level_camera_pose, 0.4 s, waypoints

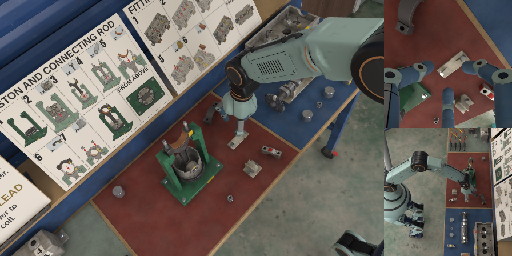R 3 779 516, -13 99 7, 88 15 -46, 46, tips 0 -31 147, 27 16 147, -27 16 147. Base. Camera 863, -14 83 54, 99 17 0
R501695379487599507588515454046t500500500i500500500m500500500 B500500500

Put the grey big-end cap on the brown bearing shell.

R481700401487599508587515454047m500500501
